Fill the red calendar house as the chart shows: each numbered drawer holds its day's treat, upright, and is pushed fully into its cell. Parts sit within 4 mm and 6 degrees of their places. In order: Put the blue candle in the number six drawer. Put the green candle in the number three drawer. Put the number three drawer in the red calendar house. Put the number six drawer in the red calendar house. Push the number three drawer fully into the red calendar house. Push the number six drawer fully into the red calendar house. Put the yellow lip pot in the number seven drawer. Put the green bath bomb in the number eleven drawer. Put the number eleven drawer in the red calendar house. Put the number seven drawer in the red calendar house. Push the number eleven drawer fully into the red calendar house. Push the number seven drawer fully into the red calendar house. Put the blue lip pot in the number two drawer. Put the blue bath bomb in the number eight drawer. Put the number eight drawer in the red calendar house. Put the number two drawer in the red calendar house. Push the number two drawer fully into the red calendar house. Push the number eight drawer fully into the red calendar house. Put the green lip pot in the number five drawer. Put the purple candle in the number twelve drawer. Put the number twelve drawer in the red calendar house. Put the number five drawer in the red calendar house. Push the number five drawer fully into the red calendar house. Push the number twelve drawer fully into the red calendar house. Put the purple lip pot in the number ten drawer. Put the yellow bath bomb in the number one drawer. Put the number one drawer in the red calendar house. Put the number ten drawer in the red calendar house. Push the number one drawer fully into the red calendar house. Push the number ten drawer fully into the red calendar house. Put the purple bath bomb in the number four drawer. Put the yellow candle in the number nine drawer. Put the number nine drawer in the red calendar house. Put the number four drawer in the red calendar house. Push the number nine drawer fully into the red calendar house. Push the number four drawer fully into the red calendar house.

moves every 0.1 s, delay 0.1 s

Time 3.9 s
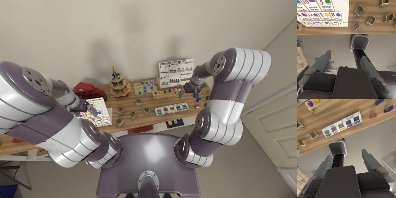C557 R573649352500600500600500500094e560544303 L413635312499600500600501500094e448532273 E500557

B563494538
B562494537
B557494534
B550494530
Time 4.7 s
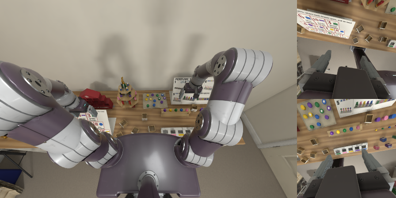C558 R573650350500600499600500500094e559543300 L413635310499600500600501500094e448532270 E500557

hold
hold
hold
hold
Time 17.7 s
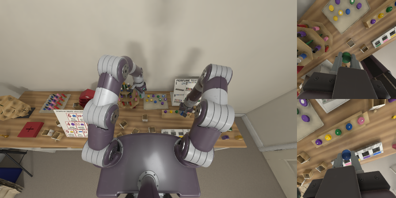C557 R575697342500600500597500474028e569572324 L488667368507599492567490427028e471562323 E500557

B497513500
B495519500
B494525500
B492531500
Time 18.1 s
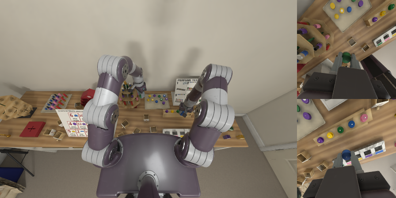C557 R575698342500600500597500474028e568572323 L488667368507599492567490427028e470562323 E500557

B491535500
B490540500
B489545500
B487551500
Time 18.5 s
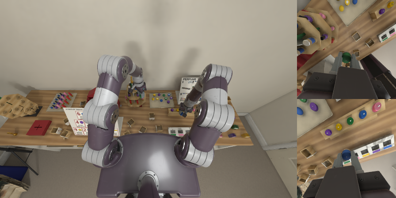C557 R575697342500600500597500474028e569572324 L488667368507599492567490427028e471562323 E500557

B486554500
B486558500
B485561500
B484564500
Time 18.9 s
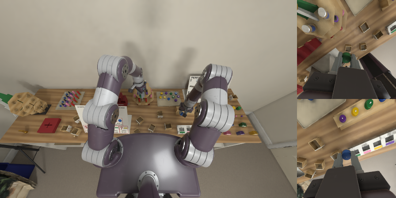C557 R575697342500600500597500474028e568572324 L488667368507599492567490427028e471562323 E500557

B483568500
B483569500
B482572500
B481573501
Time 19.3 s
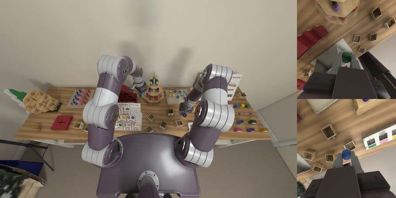C557 R575698342500600500597500474028e568572324 L488667368507599492567490427028e471562323 E500557

B481574501
B481575500
B482574500
B481575500
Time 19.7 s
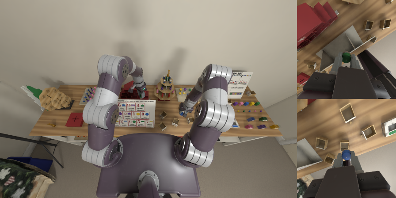C557 R575697342500600500597500474028e569572324 L488667368507599492567490427028e472562323 E500557

B482574500
B482573500
B482572500
B482569500
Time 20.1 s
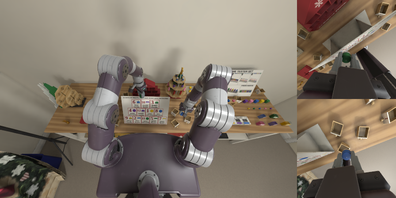C557 R575697342500600500597500474028e569572324 L488667368507599492567490427028e471562323 E500557

B483567500
B484563500
B485561500
B486557500
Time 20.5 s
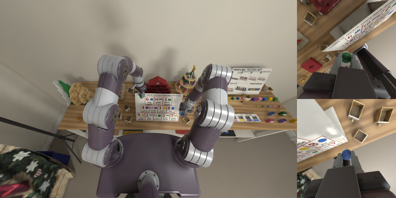C557 R576697342500600500597500474028e570572324 L489667368507599492567489427028e472562323 E500557

B487553500
B488550500
B489544500
B490539500
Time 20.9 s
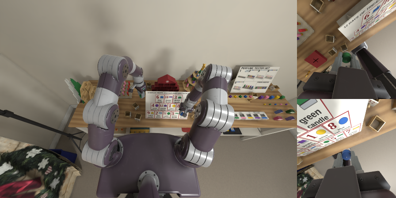C557 R576697342500600500597500474028e570572324 L489667368507599492567489427028e472562323 E500557

B491534500
B493529500
B494524500
B495518500
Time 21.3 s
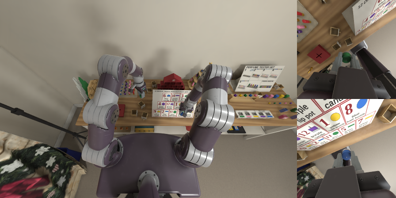C557 R576697342500600500597500474028e570572324 L489667368507599492567489427028e472562323 E500557

B497513500
B499507500
hold
hold
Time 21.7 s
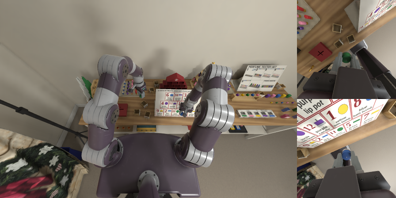C557 R576697342500600500597500474028e570572324 L489667368507599492567489427028e472562324 E500557

hold
hold
hold
hold
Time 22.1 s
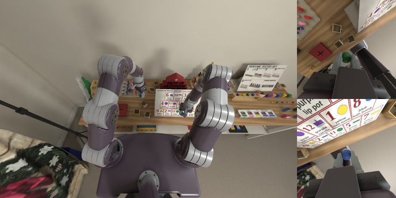C557 R575698342500600500597500474028e569572324 L488667368507599492567490427028e471562323 E500557

hold
hold
hold
R500501499 L499501499
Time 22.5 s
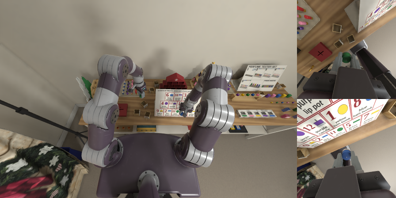C557 R575697342500600500597500474028e569572324 L488667368507599492567490427028e472562323 E500557

R499507499e500509500 L499507499e500509501
R499514499e500515500 L499514499e500516500
R499515499e499517500 L499516498e500518500
R499510499e500511500 L499510499e500512500
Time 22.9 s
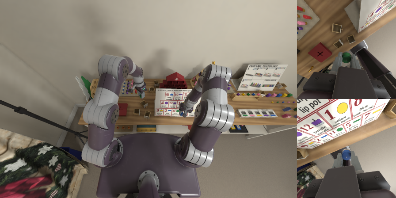C557 R575698342500600500597500474028e569574324 L488667368507599492567490427028e471563323 E500557

hold
hold
hold
hold
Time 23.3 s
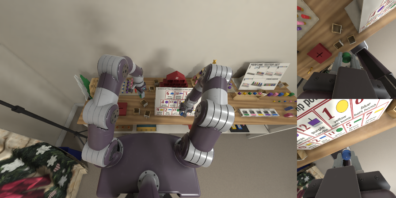C557 R575697342500600500597500474028e569572324 L488667368507599492567490427028e471562323 E500557

hold
L500513505
L500526511
L501537516
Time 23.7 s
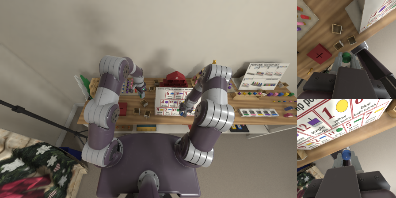C557 R575698342500600500597500474028e569572324 L488669369507599492567490427028e472563325 E500557

L501542519
L501545520
L500546521
L500546521
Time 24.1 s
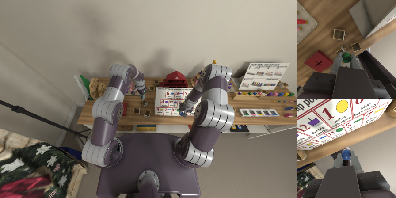C557 R575698342500600500597500474028e569572324 L489688377507599491567489427028e473579333 E500557

L501546520
L501546519
L501545518
L500541512
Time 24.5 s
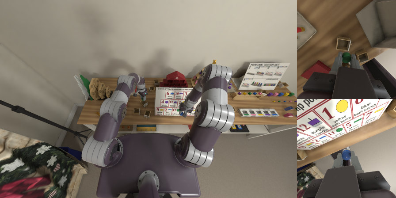C557 R575698342500600500597500474028e569572324 L489708386507599491567489427028e474601340 E500557

L500533506
L500519502
hold
hold
